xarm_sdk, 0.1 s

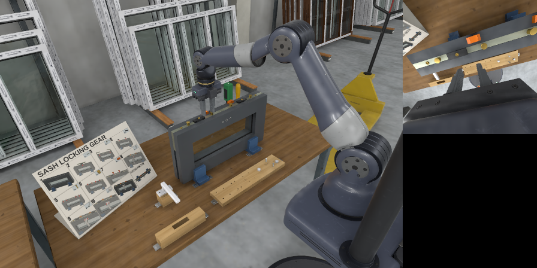R 621 104 1082, 0 -1 -100, 1 -100 1, 34. Base. Camera -145 659 1629, 68 -46 -57, -59 -81 -6
arm.set_servo_cartesian([620.7, 104.0, 1081.6, 179.4, -0.2, 0.5])
arm.set_gripper_position(259)
base.move(0.0, 0.0, 0.0)

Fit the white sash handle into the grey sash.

arm.set_servo_cartesian([604.0, 153.9, 1076.6, 179.6, -0.6, 0.5])
base.move(0.1, -0.2, 0.0)
